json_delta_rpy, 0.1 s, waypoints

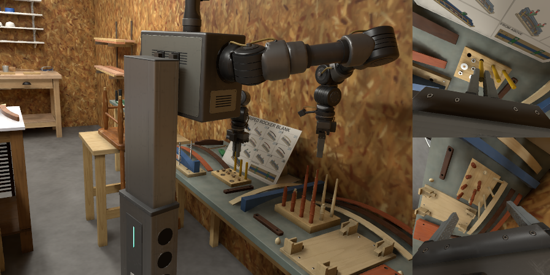R 450 -311 282, 0 0 -100, 86 51 0, 110. L 511 169 118, 1 0 -100, 4 -100 0, 10. Base. Camera -744 -962 667, 65 71 -27, 74 -67 5

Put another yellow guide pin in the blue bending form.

{"right": {"position": {"x": -1.2, "y": 0.1, "z": 0.1}}, "left": {"position": {"x": -0.8, "y": 6.4, "z": 22.7}, "rotation": {"roll": 0.1, "pitch": 0.1, "yaw": 0.5}, "grip": 0.00}, "base": {"forward": 0.0, "left": 0.0, "turn_left": 0.1}}
